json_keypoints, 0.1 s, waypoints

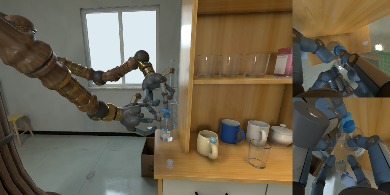R 845 92 99, 79 51 -35, -4 -52 -85, 49, tips 0 -34 178, 33 0 179, 1 35 179, -35 -1 179. L 902 97 172, 43 -36 -83, 51 -66 55, 15, tips 0 0 179, 34 0 132, 0 -34 132, -34 0 132. Camera 860 -563 372, -8 97 -23, 100 7 -2
{"right": {"points": [751.1, 31.0, 140.9, 847.0, 110.1, 128.3, 843.9, 74.0, 69.2], "thumb": [0.0, -33.8, 178.3], "index": [33.3, -0.1, 178.5], "middle": [0.8, 35.2, 178.8], "ring": [-35.3, -0.8, 179.3]}, "left": {"points": [850.5, 139.9, 271.9, 911.0, 85.1, 182.1, 892.9, 108.4, 162.7], "thumb": [0.0, 0.4, 179.2], "index": [34.4, -0.3, 132.2], "middle": [0.1, -34.4, 132.1], "ring": [-34.3, -0.2, 131.9]}}

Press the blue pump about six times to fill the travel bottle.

{"right": {"points": [751.3, 31.3, 140.4, 846.9, 106.4, 121.8, 844.5, 78.2, 75.1], "thumb": [0.0, -30.5, 176.8], "index": [30.1, -1.2, 177.5], "middle": [-1.4, 29.0, 176.8], "ring": [-27.4, 2.1, 176.4]}, "left": {"points": [853.0, 139.5, 273.2, 910.8, 85.9, 181.4, 894.8, 106.9, 164.4], "thumb": [0.0, -3.6, 176.2], "index": [34.2, -0.5, 133.0], "middle": [0.1, -34.7, 132.9], "ring": [-34.7, -0.2, 132.2]}}
